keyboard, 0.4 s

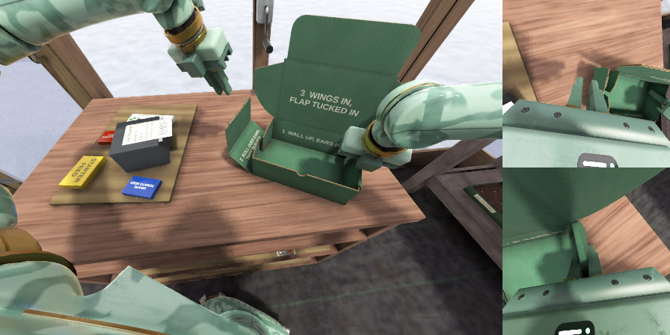R 258 333 270, 14 93 35, 93 0 -38, 9. L -70 210 403, 32 91 28, 91 -20 -37, 14. Base. Camera 372, 0 80 61, 100 0 0

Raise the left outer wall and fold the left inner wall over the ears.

R> x2 L> a22 f68 w8 k2 l4
